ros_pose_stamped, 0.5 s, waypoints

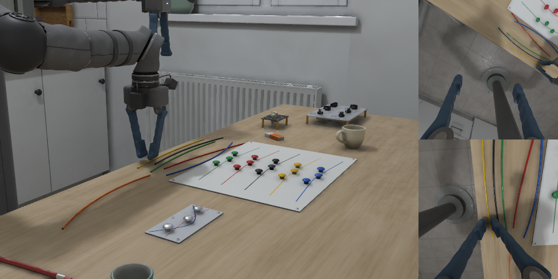R 489 -58 825, 0 0 -100, 97 -25 0, 13. L 442 216 1033, 0 0 -100, 0 -100 0, 124. Camera 845 -1128 1165, -18 95 -26, 98 19 1
right_pose: {position: {x: 0.4887, y: -0.0578, z: 0.8247}, orientation: {x: -0.791, y: -0.612, z: 0.001, w: 0.000}}
right_gripper: {position: 0.0128}
left_pose: {position: {x: 0.4416, y: 0.2163, z: 1.0332}, orientation: {x: 1.000, y: 0.000, z: 0.000, w: 0.000}}
left_gripper: {position: 0.1240}

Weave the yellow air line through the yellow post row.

right_pose: {position: {x: 0.4894, y: -0.0573, z: 0.8092}, orientation: {x: -0.791, y: -0.612, z: 0.000, w: 0.000}}
right_gripper: {position: 0.0067}
left_pose: {position: {x: 0.4416, y: 0.2162, z: 1.0332}, orientation: {x: 1.000, y: 0.001, z: 0.000, w: 0.000}}
